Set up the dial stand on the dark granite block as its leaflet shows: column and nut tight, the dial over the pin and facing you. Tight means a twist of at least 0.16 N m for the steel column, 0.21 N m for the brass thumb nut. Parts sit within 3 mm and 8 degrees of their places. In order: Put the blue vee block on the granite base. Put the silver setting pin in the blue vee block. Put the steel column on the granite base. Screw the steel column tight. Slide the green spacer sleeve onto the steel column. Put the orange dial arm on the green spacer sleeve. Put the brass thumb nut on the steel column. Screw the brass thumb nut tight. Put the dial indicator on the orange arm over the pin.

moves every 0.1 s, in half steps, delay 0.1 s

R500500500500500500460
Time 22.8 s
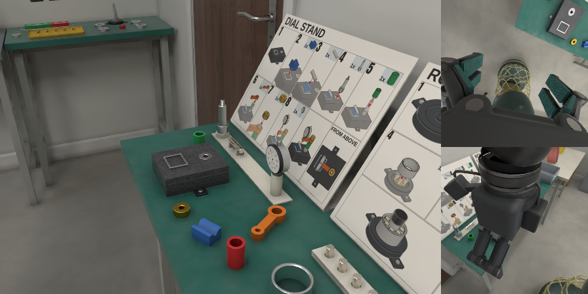C528 R417522453500600501547500412112e423438336

R506506494500504500460
R517514485500510500460
R535528470500518500460
R556544453500530500474e510502463
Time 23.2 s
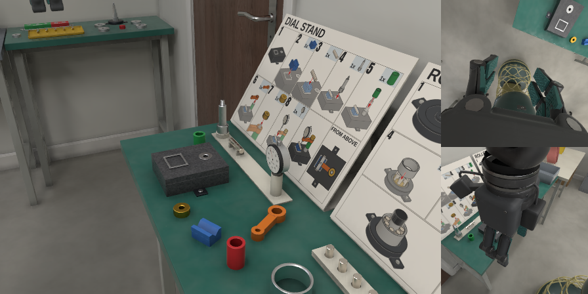C528 R419523451500600501543500410071e424438335

R569556439500536500500e516506454
R576564435500536500500e516506454
R578564433500534500500e517508456
R578564433500532500500e519510460
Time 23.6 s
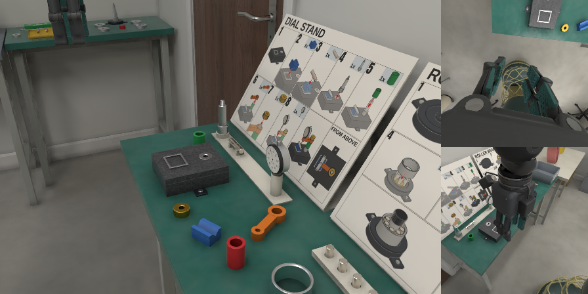C528 R433535439500600501520501402045e426439326

R578566433499530499500e519512463
R578566433499528499500e519512466
R578566433499528499500e519514468
R578566433500528500500e521514470
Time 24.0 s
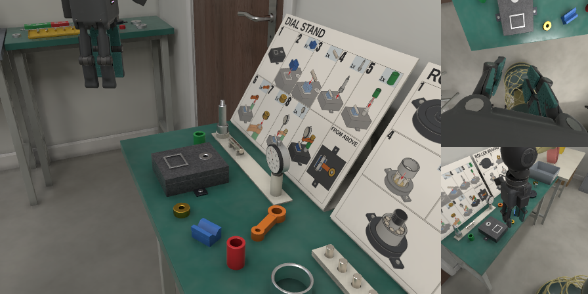C528 R450549425500600501498501400045e431442317

R578568433500528500500e522516474
R576566435500528497500e524518478
R575568436500528497500e522518483
R575568436499530499500e524520487
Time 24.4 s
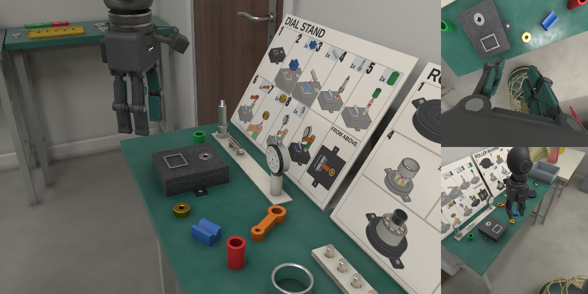C528 R467564410499600501476501403045e437446311

R576568435499532499500e525522491
R576570435499534499500e525522494
R572570439499534499500e525522499
R568570443500532497500e527524504
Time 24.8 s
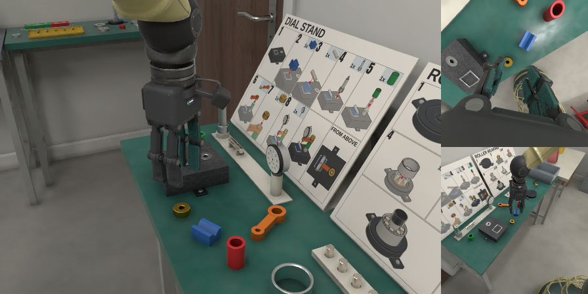C528 R485581394499600501451501413045e443451308

R553558456500526497500e524520507
R532542472499516499500
R515524487
R507508498500502497500
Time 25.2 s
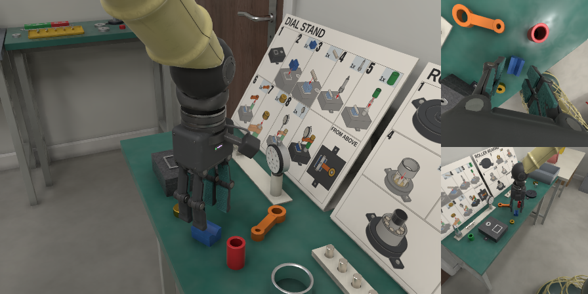C528 R495593386499600501438501422045e448456308

R501500501
hold
hold
R497508500
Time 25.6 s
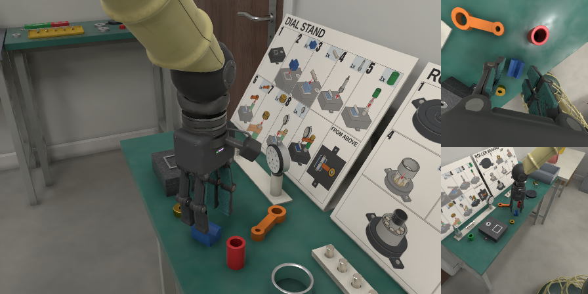C528 R495593386501600501437501422045e448456309

R496522496499498501500
R496532496
R499534499500498500500e514514508
R499522501
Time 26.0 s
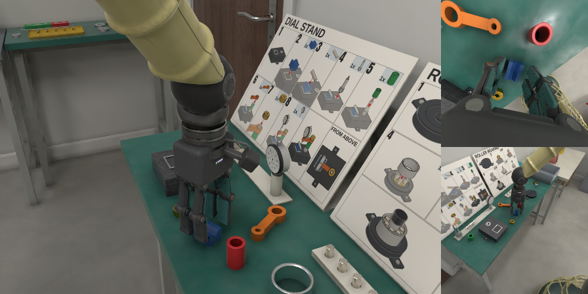C528 R495599385500600501438500422045e450457311

R499508501
hold
R500500500500500500480
hold
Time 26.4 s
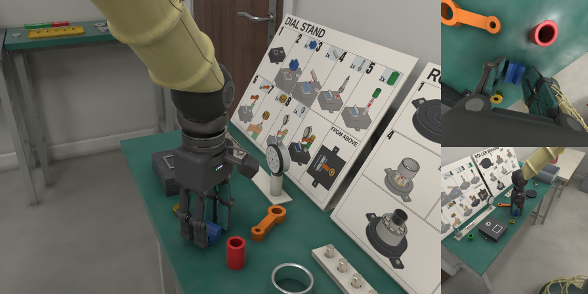C528 R495600385500600501438501421045e451459312

hold
hold
hold
R499500501500500500493
R499500501500500500504
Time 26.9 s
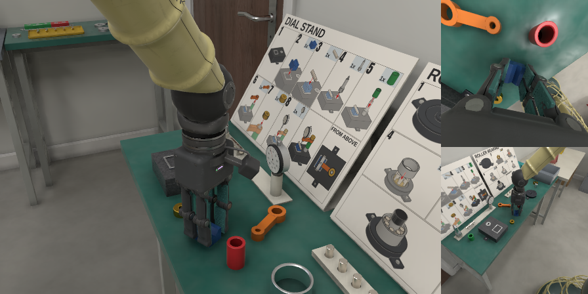C528 R495601385500600501438501421030e452459311

hold
hold
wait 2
R499484501
R496466507500504500500
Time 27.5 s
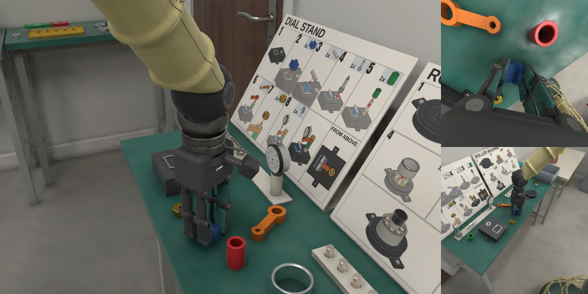C528 R494600385500600501438501421030e451459312

R487448534500514500500e476474513
R476440566500524500500e470468540
R468446591500528500500e468468571
R463460603500530500500e469474587
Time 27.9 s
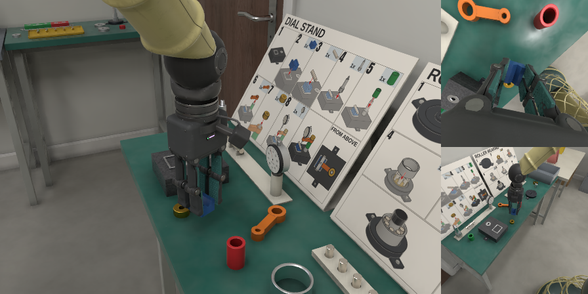C528 R491590395500600501429501430030e447454315

R459474610500530500500e470482595
R459484610500530500500e472488598
R460494606500532500500e474494597
R465502597501532499500e475500592
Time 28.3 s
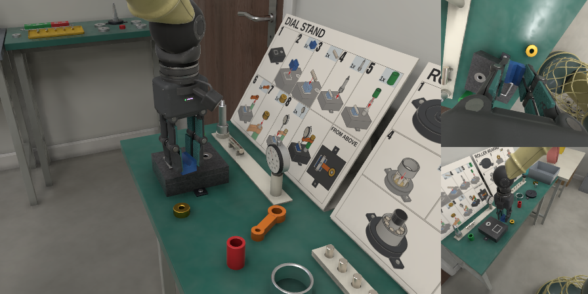C528 R482585418500600500415500448030e440449336

R475514567503522500500e485506568
R487516537503512500500e495508540
R493512513
hold
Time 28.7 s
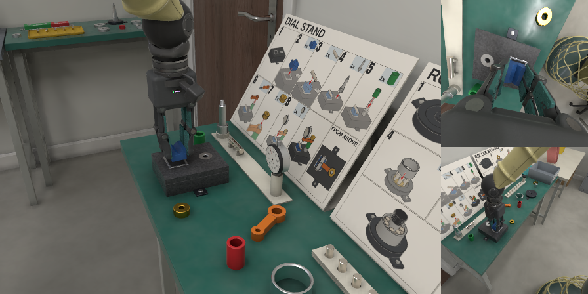C528 R478588431500600501408501461030e436450351

R500498500
hold
hold
hold
R499500499500500500490
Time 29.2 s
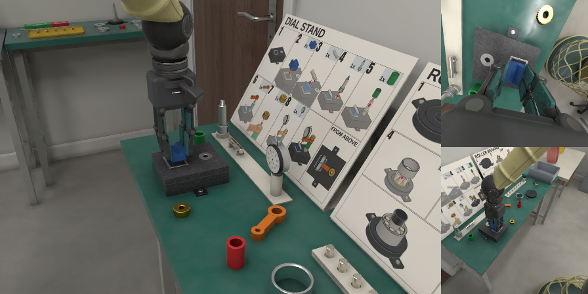C528 R478588431500600501408501460030e437450352

R498504496
R498508496501502501500
R497508497
R499506499
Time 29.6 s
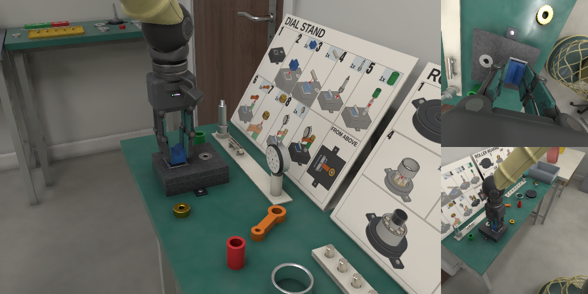C528 R478589430500600501408501461030e437451351

R499504499
R500506500
hold
hold
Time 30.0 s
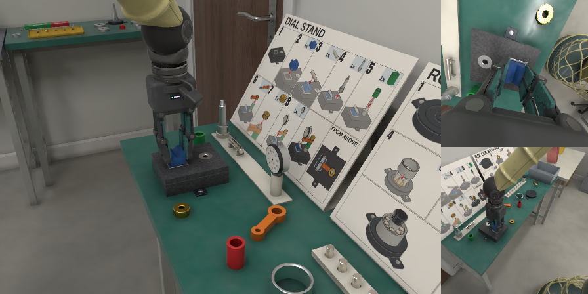C528 R478590430500600502408501461030e437451352

hold
R499504499
R499502499
hold
R500502497
hold
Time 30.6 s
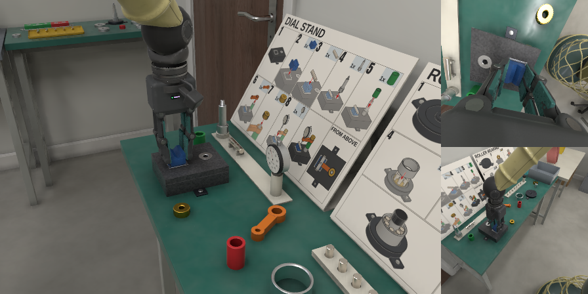C528 R478590430500600502408501461030e437451352

hold
R500502500
R499504501
hold
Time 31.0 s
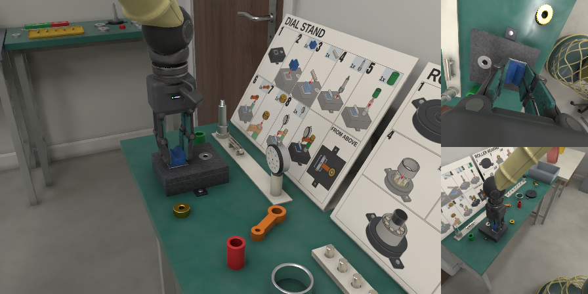C528 R478590430500600502408500461030e437451351

R499506501
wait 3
R499504501
R499502501
hold
R497502503
hold
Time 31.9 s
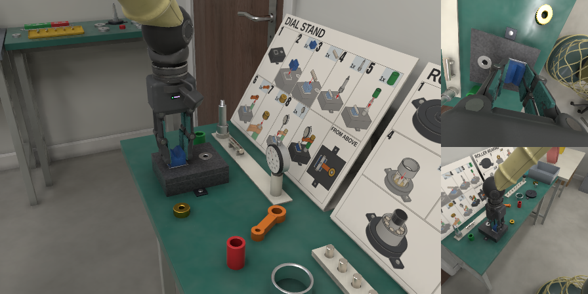C528 R478590430500600501408500461030e437451352

hold
hold
R500500500
R500502500
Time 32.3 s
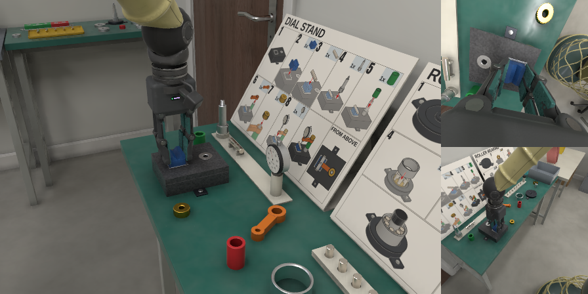C528 R477590430500600502408500461030e437451352

R500502500
hold
hold
R500500500500500500512
hold
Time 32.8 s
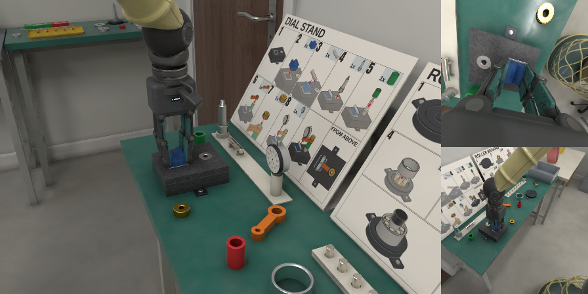C528 R477591430500600502408500461030e437451352

hold
hold
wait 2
R503486503500492500534
R509474508500480500500
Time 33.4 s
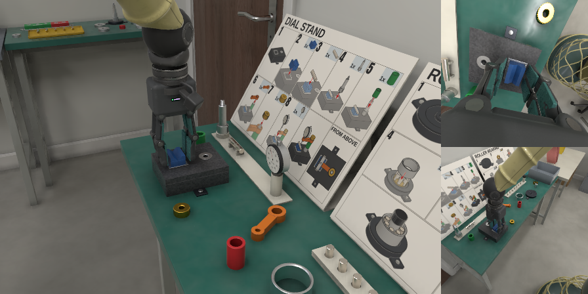C528 R478591430500600502408500461042e437451352

R523466525500452500500e535520472
R541470542500424500500e562544470
R559482557500406500500e576564484
R568496565500398500500e579580501
